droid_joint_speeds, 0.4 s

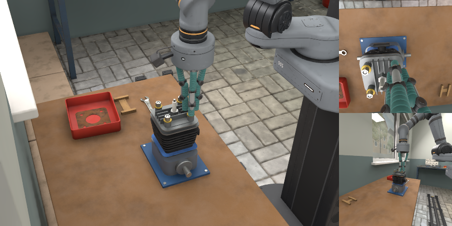R joints 21 -42 13 120 -15 55 147, 478 52 199, 0 0 -100, -65 76 0, 15. Torso joints 778. Base. Camera 863 844 852, -30 -74 -61, -92 38 0

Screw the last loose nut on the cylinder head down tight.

[0.02, -0.03, 0.01, -0.01, 0.00, 0.00, -0.26, 0.79, 0.000, 0.000, 0.000, 0.000]
